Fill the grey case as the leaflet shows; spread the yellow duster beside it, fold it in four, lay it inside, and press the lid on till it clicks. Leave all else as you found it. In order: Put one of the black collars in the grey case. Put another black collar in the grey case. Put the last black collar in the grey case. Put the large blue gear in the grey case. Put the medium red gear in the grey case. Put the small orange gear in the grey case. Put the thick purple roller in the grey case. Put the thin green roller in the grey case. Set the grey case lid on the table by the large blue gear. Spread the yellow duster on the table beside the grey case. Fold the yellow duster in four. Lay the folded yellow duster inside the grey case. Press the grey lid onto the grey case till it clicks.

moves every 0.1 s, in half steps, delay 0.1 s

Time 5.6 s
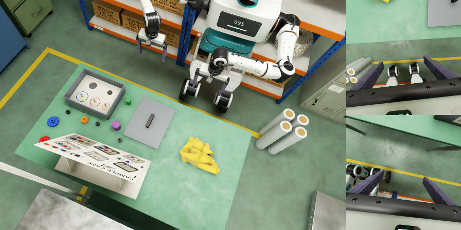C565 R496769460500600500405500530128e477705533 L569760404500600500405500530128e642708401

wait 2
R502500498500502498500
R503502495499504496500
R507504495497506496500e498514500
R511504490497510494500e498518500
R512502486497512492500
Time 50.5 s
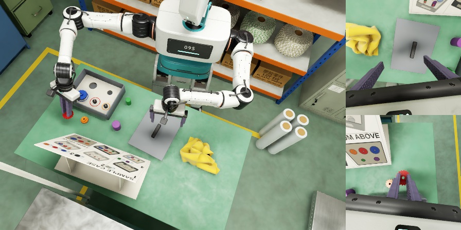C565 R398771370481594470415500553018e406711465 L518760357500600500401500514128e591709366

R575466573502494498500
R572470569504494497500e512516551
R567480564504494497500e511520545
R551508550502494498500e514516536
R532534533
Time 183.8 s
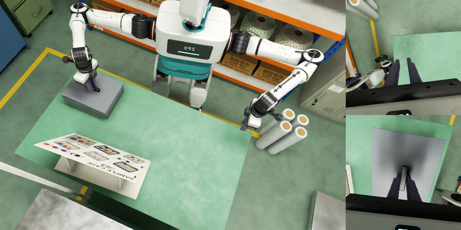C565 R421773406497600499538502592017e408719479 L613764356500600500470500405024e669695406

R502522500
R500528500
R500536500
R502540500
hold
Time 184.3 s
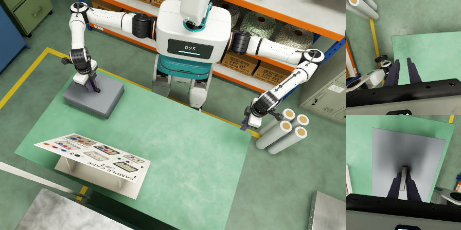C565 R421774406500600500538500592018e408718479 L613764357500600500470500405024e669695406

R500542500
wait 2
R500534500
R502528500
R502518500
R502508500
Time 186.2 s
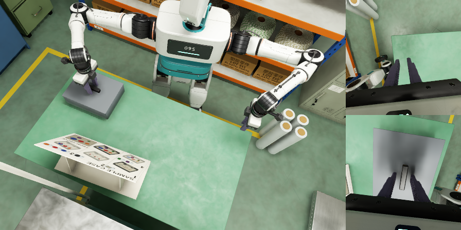C565 R421773406500600500538500592044e408718479 L613764356500600500470500405024e669695406

R500492500
R500480500
R500458500
R502442500
R513436496
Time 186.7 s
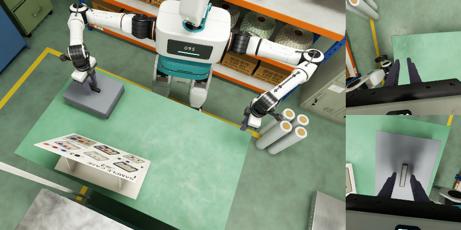C565 R421766406500600500538500592044e408718478 L613764356500600500470500405024e669695406

R527440490
R539452481
R547466478
R540480485
R525488492
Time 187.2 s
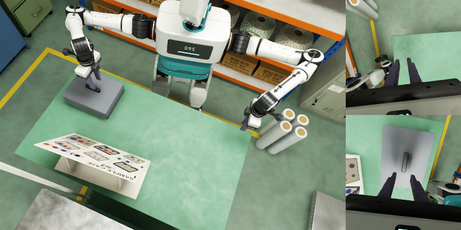C565 R431753402499600500538500592044e406713469 L613764356500600500470500405024e669695406

R512494496
hold
hold
hold
R510500496500500500540 L500500500500500500540
R525496490500498500540 L500500500500500500540
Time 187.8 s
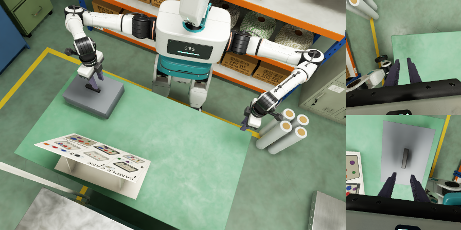C565 R433752402500600500538500592044e406711466 L613764356500600500470500405024e669695406

R550492482500496500540 L500500500500500500540
R571488474500496500540 L500500500500500500540
R584486470500494500540e505454432 L500500500500500500540
R590484467500494498540 L500500500500500500540
R586484470500494498500 L500500500500500500540
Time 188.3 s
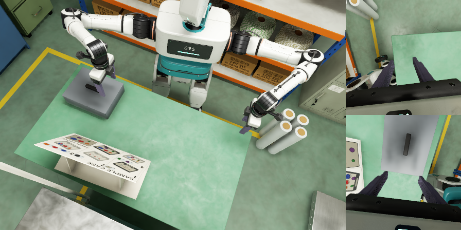C565 R448750396499600500535500594108e406704454 L613764356500600500470500405067e669695406

R579488473500494498500 L500502500500500500540
R557492478500496498500 L500502500500500500522
R535494488500498498500 L500500500
R515498493
hold
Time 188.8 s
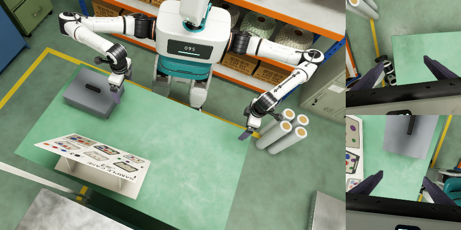C565 R466747390499600500531500595127e411695438 L613764356501600500470500405128e668695406

R500500500
hold
hold
hold
hold
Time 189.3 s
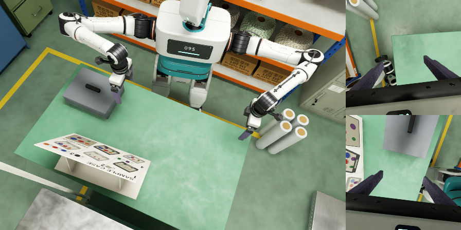C565 R467746390500600500531500595127e411695438 L613764356500600500470500405128e668695406

hold
hold
hold
hold
hold
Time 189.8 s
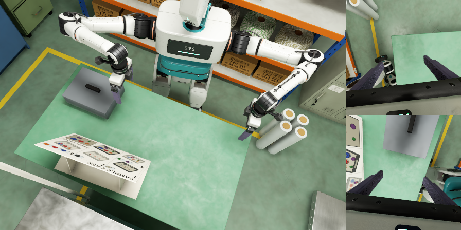C565 R466746390500600500531500595127e411695438 L613764356500600500470500405128e668695406

done
